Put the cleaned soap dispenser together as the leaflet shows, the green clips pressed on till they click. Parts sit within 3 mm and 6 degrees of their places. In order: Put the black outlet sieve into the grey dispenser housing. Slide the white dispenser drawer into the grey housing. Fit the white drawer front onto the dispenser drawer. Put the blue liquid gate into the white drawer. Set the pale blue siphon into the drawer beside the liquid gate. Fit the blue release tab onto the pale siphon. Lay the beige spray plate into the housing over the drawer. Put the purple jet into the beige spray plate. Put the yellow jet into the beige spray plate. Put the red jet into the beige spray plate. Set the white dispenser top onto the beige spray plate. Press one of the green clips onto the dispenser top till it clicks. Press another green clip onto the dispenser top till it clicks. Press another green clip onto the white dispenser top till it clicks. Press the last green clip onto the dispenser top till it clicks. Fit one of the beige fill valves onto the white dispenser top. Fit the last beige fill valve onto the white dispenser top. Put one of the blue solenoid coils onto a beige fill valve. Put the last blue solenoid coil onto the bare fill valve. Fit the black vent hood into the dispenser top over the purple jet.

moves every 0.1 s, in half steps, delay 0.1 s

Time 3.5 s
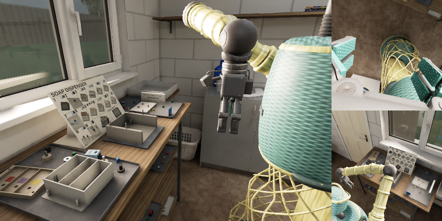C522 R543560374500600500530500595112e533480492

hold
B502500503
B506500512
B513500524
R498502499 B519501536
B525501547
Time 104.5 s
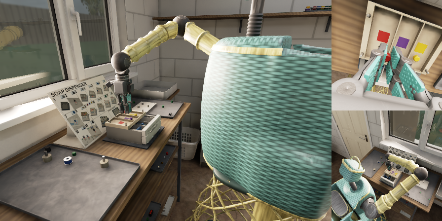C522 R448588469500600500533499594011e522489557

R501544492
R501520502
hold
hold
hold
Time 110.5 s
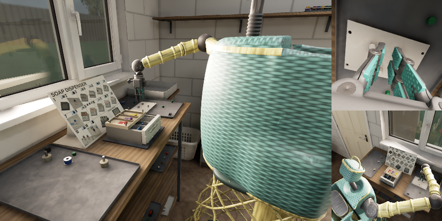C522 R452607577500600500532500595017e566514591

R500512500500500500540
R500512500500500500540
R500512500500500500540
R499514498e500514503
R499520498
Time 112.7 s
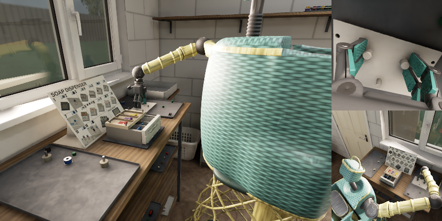C522 R452619578500600500532500595082e564518591

R502434486e514478499
R507414463e514462495
R512414435e513450491
R516432407e505456489
R516450389e493464487
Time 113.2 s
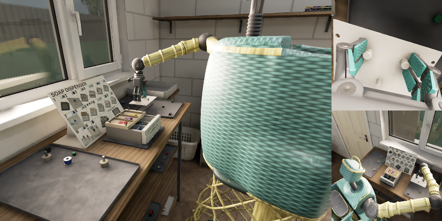C522 R454602570499600500532500595081e567511591

R509462383e478468484
R500468381499502498500e465468479
R492470380e454468474
R484470379e442470468
R476472379e434470464
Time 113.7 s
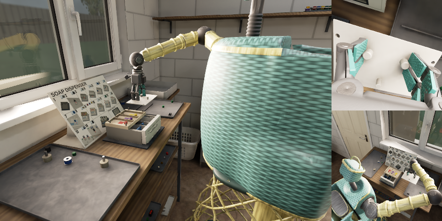C522 R455591540500600501533500595081e561501586

R471474382e428472458
R470474384e427472454
R469476382e426474450
R466478381498502501500e423478445
R468492385e423486445
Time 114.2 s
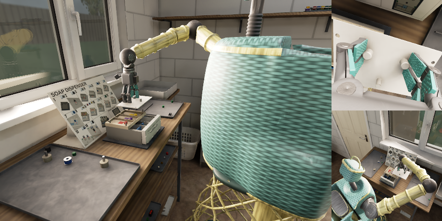C522 R447584508500600500533500595081e542493574

R470512391e422494443
R476528416e434506454
R486540451e456516473
R494534482e476520490
R499518496e492510499
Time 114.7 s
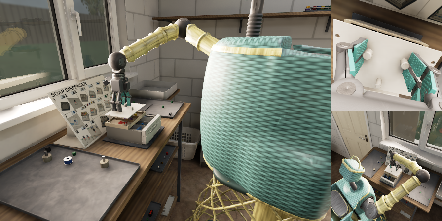C522 R440588483500600500534500594081e524492561

hold
hold
hold
hold
hold
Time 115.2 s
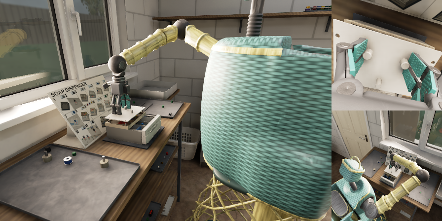C522 R440591483500600500533500594081e523493561

R500498503
hold
R501500502
hold
hold
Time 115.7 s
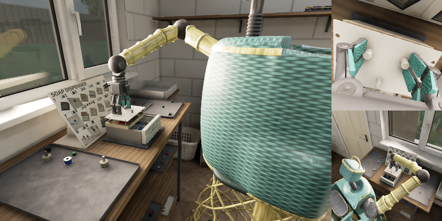C522 R440591483500600500534501594081e523493561

R499506498
R500512497502502499500
R500514497
R500512500500500500500
R500514500
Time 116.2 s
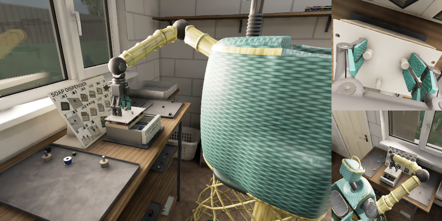C522 R440593483500600500534500594081e522494560

R500514500
R500512500e498510504
R500510500e498512504
R502506499
hold
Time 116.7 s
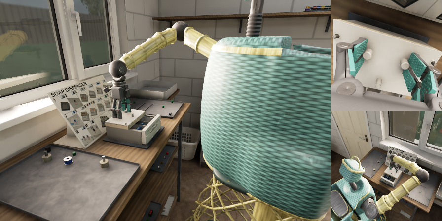C522 R440597483500600500534500594081e522496561

hold
hold
R500502500500500500510
R500502500500500500508
hold
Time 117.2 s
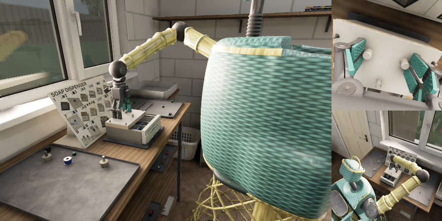C522 R440597483500600500534500594091e522496561

hold
R500486500
R500464500
R493440490e507474493
R481422477e496472481
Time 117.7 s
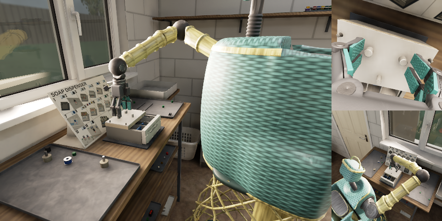C522 R440592483500600500534500594090e523494561

R463432453e473474460
R442460426e443486438
R427486410e424500422
R422500406e419510415
R425504406e422516413
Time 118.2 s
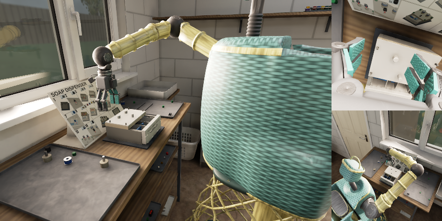C522 R426580466500600500534500594090e513490549

R426504408e427518412
R426506408e430522410
R422508406e435524407
R426512408e439530406
R431520415e443536408
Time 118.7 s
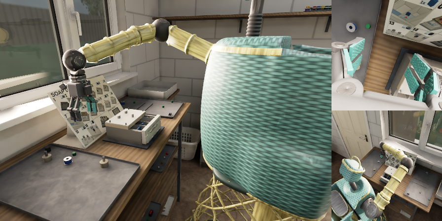C522 R406581442501600500534500594090e493495524

R443530432e455536424
R464536457e470530452
R483532480
hold
R500504500
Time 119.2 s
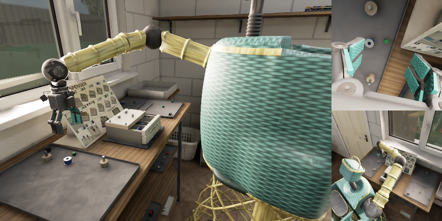C522 R395589429500600500534500594090e483503507

hold
hold
hold
R500506500500500500460
R502512499500500500460
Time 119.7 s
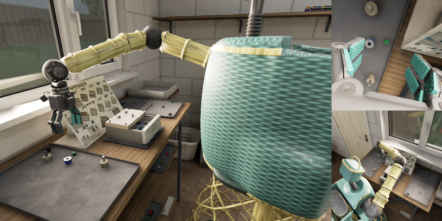C522 R396589429500600500534500594090e483503507

R502516499500500500460
R500516500500500500460
R500520500500500500474
R502526499
R502534499e494522502
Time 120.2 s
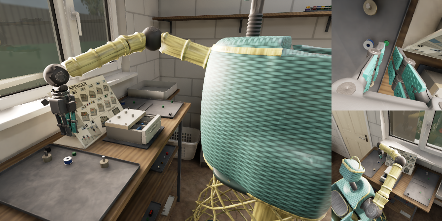C522 R396594429500600500534500594020e482505507

R500540500e491528501
R498546501
R500546500
R502546499
R500544500e493526500
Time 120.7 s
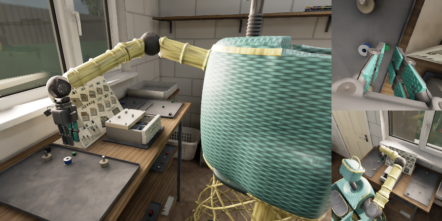C522 R396606429500600500534500594020e480511507

R500546500e493530500
R500546500e493526497
R500544500e493526497
R502538499
R502524499
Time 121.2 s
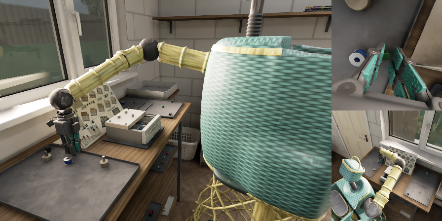C522 R396618429500600500534500594020e478518506

hold
hold
hold
hold
R500500500500500500480
hold
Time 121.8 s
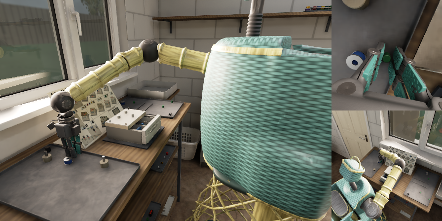C522 R396620429500600500534500594020e478519506

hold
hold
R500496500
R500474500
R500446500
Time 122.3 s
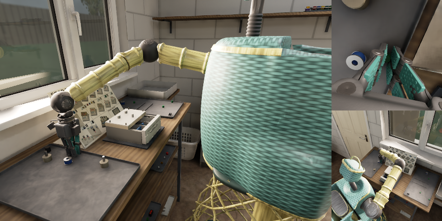C522 R396619429500600500534500594011e478519506

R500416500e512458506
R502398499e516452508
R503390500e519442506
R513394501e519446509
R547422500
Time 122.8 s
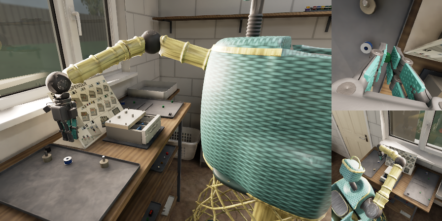C522 R396597429500600500534500594013e481507507

R581454506
R600476522e543452560
R603488536e547462572
R601496550e551468577
R597496558e556470578
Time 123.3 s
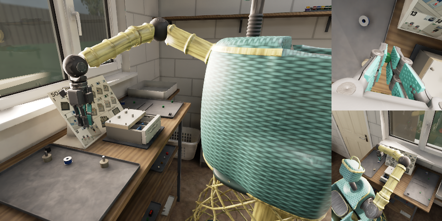C522 R416585433499600500534501594011e492493520

R595498562e558476577
R593498563e561478574
R591506565e562482571
R585516559e557490565
R562528544e538502546
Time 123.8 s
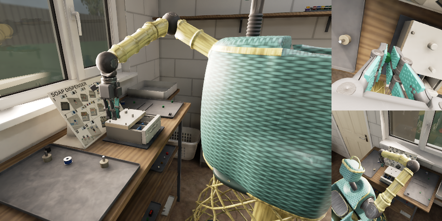C522 R441584449499600500534501594011e508486540

R537536527e516510525
R515526511e503510510
R504510502
hold
hold
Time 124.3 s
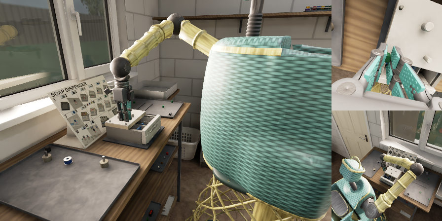C522 R450590455500600500534500594011e513487547

R500508500
R499514498
R500516497
R502512499
R502512499
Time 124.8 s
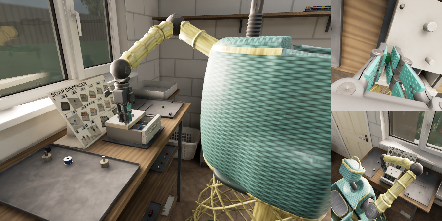C522 R450592455500600500534500594011e512487547

R500512500
R500510500
hold
R500500500
hold
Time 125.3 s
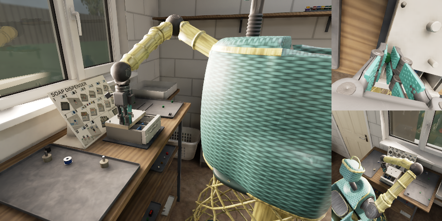C522 R450595455500600500534500594011e512488547

hold
R500508500
R500516500e494514502
R500524500
R500530500
R500530500
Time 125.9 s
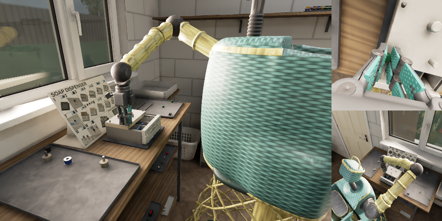C522 R450595455499600500534501594011e511489547

R500528500
R500520500
R500510500
R500504500
R500498500
R500496500
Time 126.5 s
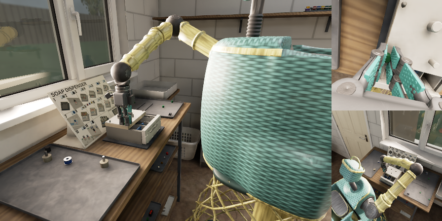C522 R450595455500600500534500594011e512489546

hold
hold
R500496500500500500515
hold
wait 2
R500488500e502502503
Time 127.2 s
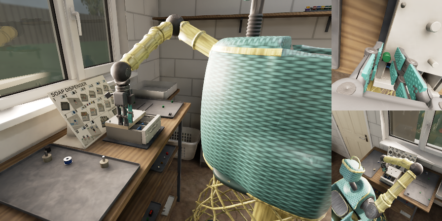C522 R450594455500600499534501594026e512488546

R500464500e511490505
R507450520e530478518
R519454558e555482544
R531472591e574494568
R538492611e582506576
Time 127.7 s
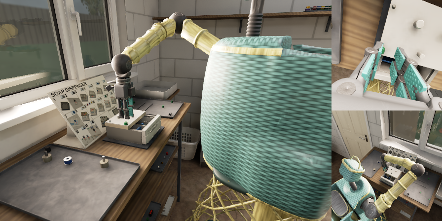C522 R452586460500600500534500594026e519485551

R537508616e585514577
R536514615e587520573
R538518613e588522567
R539518615e589524561
R539520615e588526557
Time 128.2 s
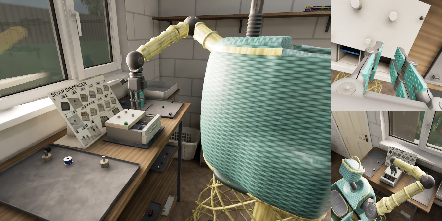C522 R462587491500600499534501594026e542489572

R538520613e589528551
R537520612e590528546
R538518613e589530541
R536518615e589530537
R536520615e588532533
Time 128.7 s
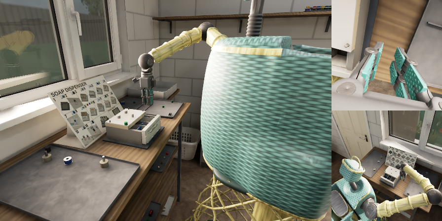C522 R472593522500600499534501594026e567497586

R537520612e586530527
R538520613e580532521
R536522615e578534520
R535526613502500499500e573532516
R534530609e564534513
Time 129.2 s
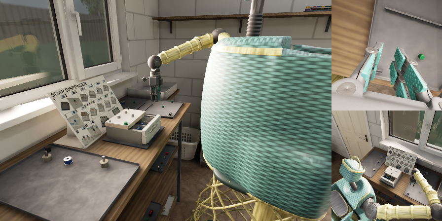C522 R483598553500600499534501594026e591506593

R532534603e557534511
R527536584e542526507
R517538554e521522505
R507528527
R501512509
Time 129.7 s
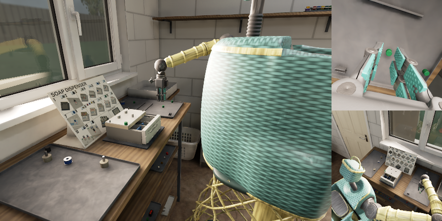C522 R491608577500600499534501594026e604514596

hold
hold
hold
hold
hold
R498498497
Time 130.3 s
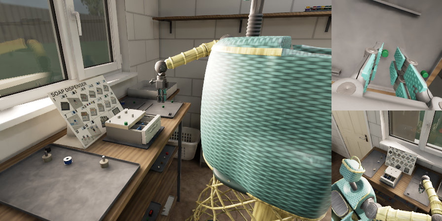C522 R491610579501600500534500594026e604515596

hold
R498500497
hold
hold
R505510496
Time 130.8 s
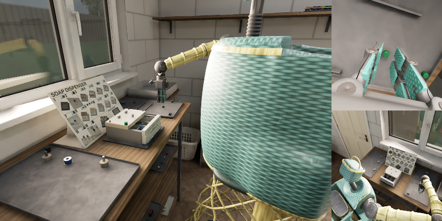C522 R491610578500600500534500594026e604515596

R511524495
R512532496
R510532497
R506530498
R502528496e498516504
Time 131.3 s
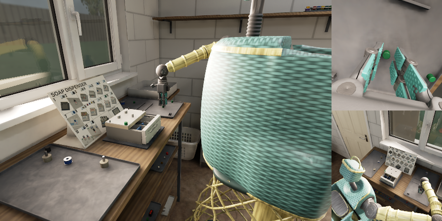C522 R493617578501600500534500594026e604516596

R500518497
hold
hold
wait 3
R499500498500500500474
hold
